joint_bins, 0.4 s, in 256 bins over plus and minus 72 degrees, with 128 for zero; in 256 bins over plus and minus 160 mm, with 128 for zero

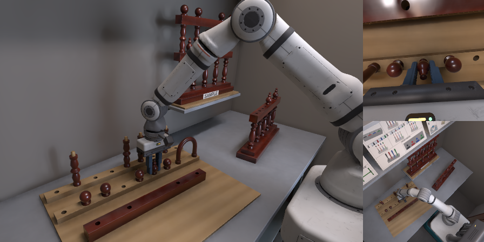R joints -21 47 95 0 39 28, 600 205 46, 0 0 -100, 13 99 0, 26. Torso joints 507. Base. Camera 94 684 494, 59 -72 -36, -76 -65 6

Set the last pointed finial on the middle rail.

128 125 128 128 131 128 0 128 128 128 128
